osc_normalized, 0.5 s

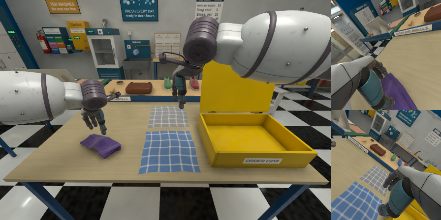R 720 -61 279, 1 -1 -100, 100 9 1, 56, tips 22 19 154, 34 96 155, 9 96 155. L 741 342 107, 0 0 -100, -55 -84 0, 70, tips 21 -13 153, 34 -103 155, 9 -103 154. Base. Head 0 32. Camera 247 0 518, 85 0 -52, 0 -100 0

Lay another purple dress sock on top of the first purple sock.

[0.000, 0.000, 0.000, 0.000, 0.000, 0.000, 0.06, 0.000, 0.000, 0.000, 0.000, 0.000, 0.000, 0.000, 0.000, 0.000, -0.133, -0.173, 0.000, -0.002, 0.002, -0.014, -0.18, 0.000, 0.000, 0.000, 0.000, 0.000, 0.000, 0.000, 0.000, 0.000, 0.000, 0.000, 0.000, 0.000, 0.000]
